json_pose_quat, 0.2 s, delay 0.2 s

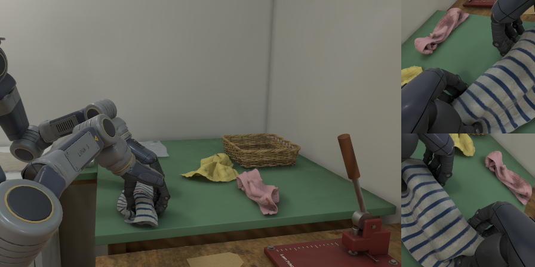R 464 -19 16, 1 9 -100, 94 33 4, 30, tips 17 26 124, 21 74 125, 4 69 125, -12 67 122, -28 70 109. L 475 114 16, 1 -9 -100, -94 35 -4, 38, tips 16 -22 124, 21 -77 125, 4 -73 125, -13 -70 122, -28 -72 109. Base. Camera 372 -865 385, 25 94 -21, 97 -26 2
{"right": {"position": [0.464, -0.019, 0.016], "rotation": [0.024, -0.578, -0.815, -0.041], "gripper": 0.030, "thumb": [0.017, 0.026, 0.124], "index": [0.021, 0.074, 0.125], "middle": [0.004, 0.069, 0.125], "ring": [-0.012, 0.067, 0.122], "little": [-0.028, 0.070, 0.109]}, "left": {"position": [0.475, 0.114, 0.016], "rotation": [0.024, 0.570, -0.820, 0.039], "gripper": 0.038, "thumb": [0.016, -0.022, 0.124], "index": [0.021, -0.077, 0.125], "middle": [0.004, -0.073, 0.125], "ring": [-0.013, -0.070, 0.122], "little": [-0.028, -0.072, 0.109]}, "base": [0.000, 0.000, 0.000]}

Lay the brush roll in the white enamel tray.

{"right": {"rotation": [0.024, -0.577, -0.815, -0.040], "gripper": 0.013, "thumb": [0.017, 0.040, 0.121], "index": [0.021, 0.062, 0.123], "middle": [0.004, 0.065, 0.125], "ring": [-0.012, 0.064, 0.122], "little": [-0.028, 0.066, 0.109]}, "left": {"rotation": [0.024, 0.570, -0.821, 0.040], "gripper": 0.020, "thumb": [0.016, -0.038, 0.121], "index": [0.020, -0.065, 0.123], "middle": [0.004, -0.067, 0.124], "ring": [-0.013, -0.068, 0.122], "little": [-0.028, -0.069, 0.109]}}
